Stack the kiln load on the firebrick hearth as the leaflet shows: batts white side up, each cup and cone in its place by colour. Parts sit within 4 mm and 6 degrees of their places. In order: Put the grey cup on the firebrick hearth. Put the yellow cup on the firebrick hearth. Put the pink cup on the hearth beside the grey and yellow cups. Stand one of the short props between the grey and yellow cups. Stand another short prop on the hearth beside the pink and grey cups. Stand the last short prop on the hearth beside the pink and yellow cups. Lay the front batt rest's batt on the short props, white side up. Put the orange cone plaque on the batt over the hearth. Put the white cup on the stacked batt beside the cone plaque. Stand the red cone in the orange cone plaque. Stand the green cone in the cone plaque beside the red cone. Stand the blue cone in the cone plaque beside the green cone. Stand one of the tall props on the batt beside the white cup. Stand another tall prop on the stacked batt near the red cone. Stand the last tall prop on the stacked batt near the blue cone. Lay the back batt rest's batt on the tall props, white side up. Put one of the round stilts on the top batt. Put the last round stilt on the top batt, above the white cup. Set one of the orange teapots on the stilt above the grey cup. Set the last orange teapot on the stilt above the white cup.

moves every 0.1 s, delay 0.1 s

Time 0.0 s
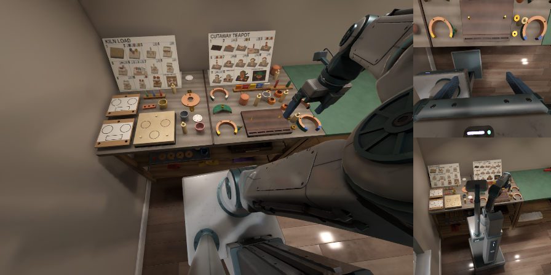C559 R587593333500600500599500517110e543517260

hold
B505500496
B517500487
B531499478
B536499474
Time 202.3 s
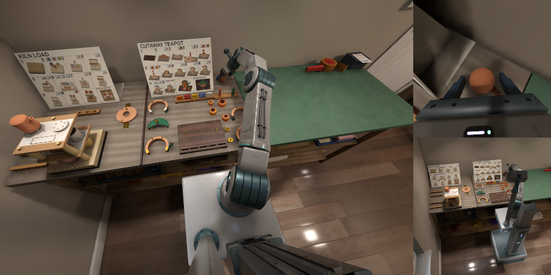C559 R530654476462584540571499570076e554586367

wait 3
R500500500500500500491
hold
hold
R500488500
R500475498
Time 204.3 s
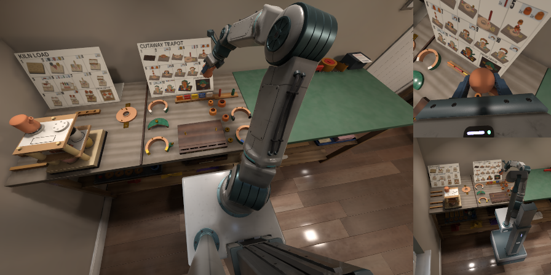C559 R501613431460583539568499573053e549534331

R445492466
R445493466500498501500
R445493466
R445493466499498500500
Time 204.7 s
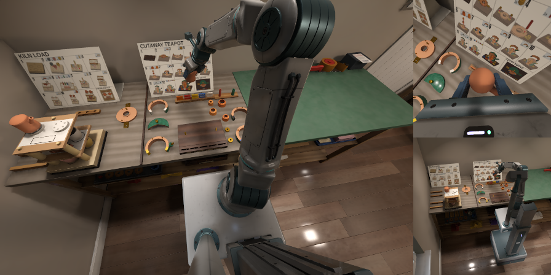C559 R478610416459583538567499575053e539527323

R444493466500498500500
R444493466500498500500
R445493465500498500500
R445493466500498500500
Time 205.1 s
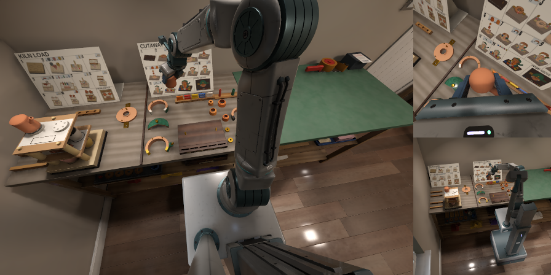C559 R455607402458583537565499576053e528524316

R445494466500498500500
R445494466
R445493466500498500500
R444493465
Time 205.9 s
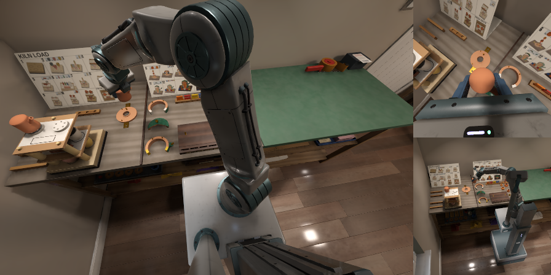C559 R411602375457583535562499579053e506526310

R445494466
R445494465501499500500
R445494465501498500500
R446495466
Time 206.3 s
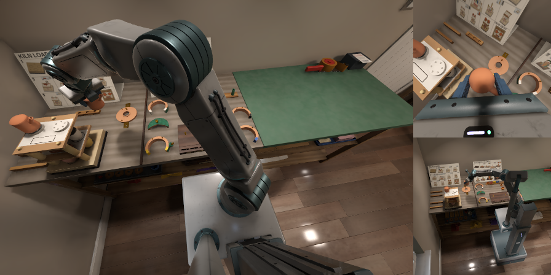C559 R387599360456583535560499580053e492531307

R445496466500499500500
R446498466500499500500
R454502471500499501500
R464504478
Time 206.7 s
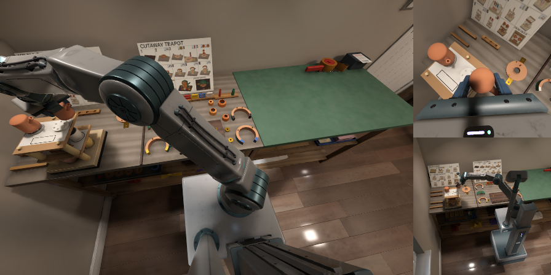C559 R362598344456583534559499581053e474542304

R479505487500499501500
R490505493
R498503498
R500500500
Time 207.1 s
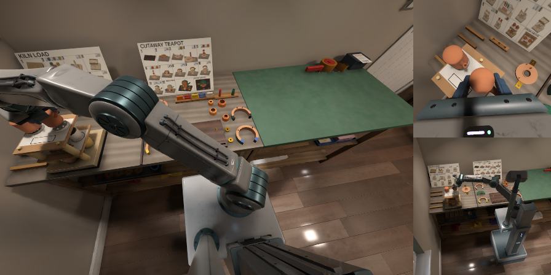C559 R353600339455583533558499581053e466550302

R500500500
hold
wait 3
R499504500
R498509500
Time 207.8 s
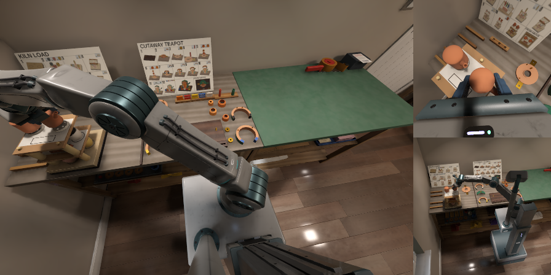C559 R353600339454582533558499581053e465551302

R499510500
R500506500
R501502500
R501501500500500499510
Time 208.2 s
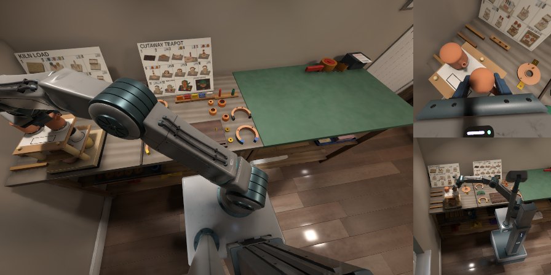C559 R352604339454582533558499581053e465551302

hold
hold
R500500500
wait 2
R500491500
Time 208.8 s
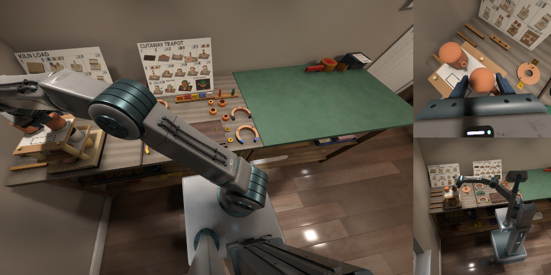C559 R352604339455583533558499581063e464552302

R500481500
R500472500
R501468500
R500463500
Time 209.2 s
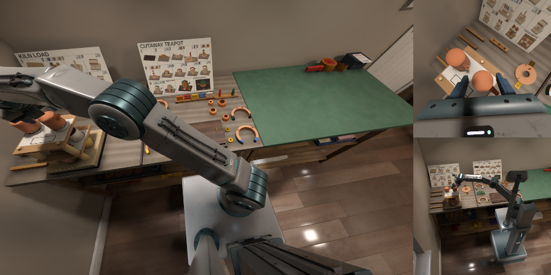C559 R352595339455583533558499581063e464552302

R500460500500500500527
R500462500
R500465500
R500474500
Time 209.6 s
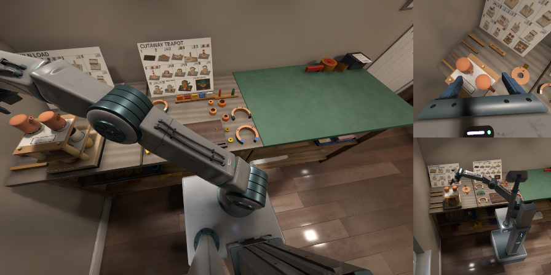C559 R353579339455583533558499581090e462555301

R499483500
R500492500501500500500e491514499
hold
hold
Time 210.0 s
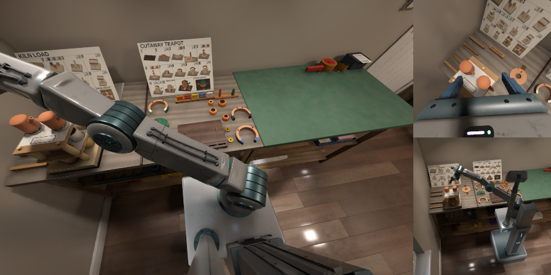C559 R353573339455583534558498581090e456564300

R500499500
hold
hold
hold
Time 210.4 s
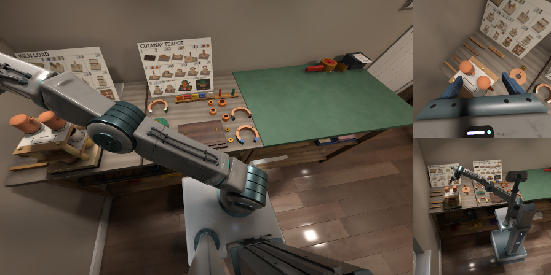C559 R353573339455583534558498581090e455564300

hold
hold
hold
hold
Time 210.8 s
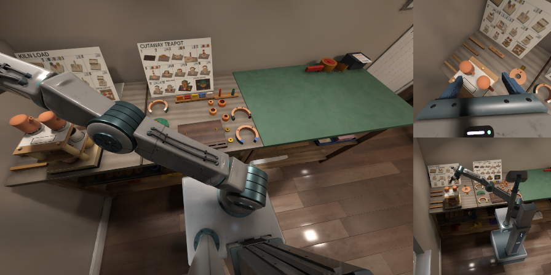C559 R352573339455583534558498581090e455564300

hold
hold
hold
hold
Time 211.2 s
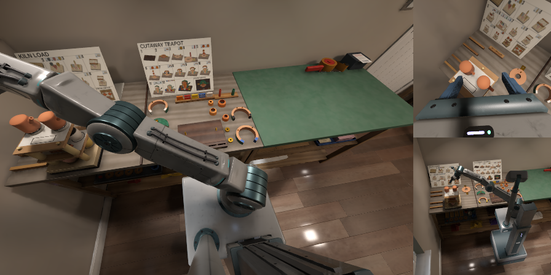C559 R352573339455583534558498581090e455564300

done
